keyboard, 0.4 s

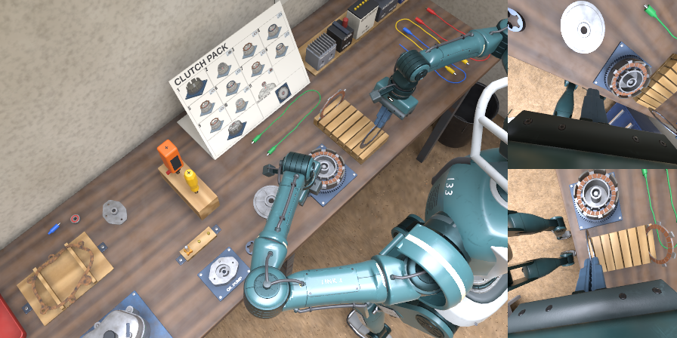R 307 1157 692, -21 96 -18, -67 -1 74, 2. L 96 1183 496, 16 98 12, 47 -18 86, 0. Base. Camera 1328, -3 90 43, 100 4 0

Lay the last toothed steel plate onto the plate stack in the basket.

R> a50 r20 s55 i6 q1 j5 x2
